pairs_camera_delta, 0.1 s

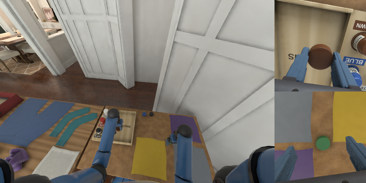R 275 385 686, 0 71 71, -100 2 -3, 94. L -160 310 776, 0 71 70, -99 -9 10, 43. Base. Camera 875, 0 -71 -71

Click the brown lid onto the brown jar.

R: position x=+0 y=+0 z=+0 rotation rx=+0.0 ry=+0.0 rz=+0.0 | L: position x=-47 y=+2 z=-3 rotation rx=+0.0 ry=-0.3 rz=+0.2 grip=-10 | base forward=+0 left=+0 turn_left=+0.0
